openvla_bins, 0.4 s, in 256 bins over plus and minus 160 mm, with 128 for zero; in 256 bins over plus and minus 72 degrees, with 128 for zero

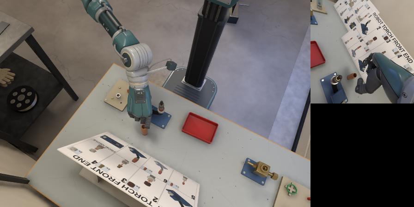R -30 41 752, 1 41 91, 6 91 -41, 27, tips 16 18 107, 16 76 108, 6 44 75, -10 40 66, -22 39 60. Camera 863, -1 -42 -91

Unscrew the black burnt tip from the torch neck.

140 112 123 128 156 188 48 128 127 128 128 124 128 128 128 128 128 128 128 128 128 128
